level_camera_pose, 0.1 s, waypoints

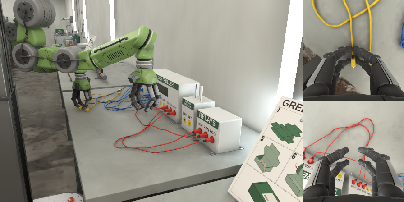R -26 309 952, 0 100 1, -86 0 51, 22, tips 18 -19 147, 18 19 146, -18 19 147, -18 -19 146. L -375 437 1366, 0 100 0, 96 0 -28, 0, tips 18 5 148, 18 -10 148, -18 -14 147, -18 13 147. Base. Camera 454, 0 29 96, 100 0 0
R494577488500600501414500551022t500500500i500500500m500500500r500500500 L406609592500600500596500472000t500500500i500500500m500500500r500500500 B500500500

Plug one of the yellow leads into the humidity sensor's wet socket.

R493577488500600500413500550023t500500501 L407607591500600500596500472000t500485493i500520490m500517493r500483493
